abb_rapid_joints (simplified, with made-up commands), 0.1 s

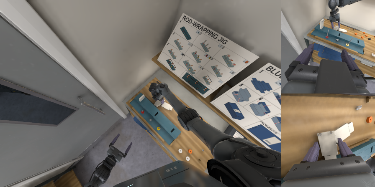R joints 22 8 -13 49 -44 -91 -67, 424 -276 45, -33 -28 -90, -80 -41 43, 62. L joints -52 31 -15 120 -16 4 -2, 201 104 201, 60 -68 -42, -75 -66 0, 94. Torso joints 649. Base. Camera 213 -17 957, 34 -11 -93, -31 -95 0
T_ROB_R: MoveAbsJ [22.3,8.3,-13.3,48.7,-44.2,-91.5,-67.1], v10, fine, tool0;
T_ROB_R: g_MoveTo 62.1;
T_ROB_L: MoveAbsJ [-51.8,31.3,-15.3,119.8,-15.9,3.7,-2.0], v10, fine, tool0;
T_ROB_L: g_MoveTo 94.0;
Set_torso [649.4];
Set_base [0.0,0.0,0.0];

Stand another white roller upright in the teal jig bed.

T_ROB_R: MoveAbsJ [22.1,8.5,-13.5,48.7,-44.1,-91.0,-67.1], v30, fine, tool0;
T_ROB_R: g_MoveTo 42.1;
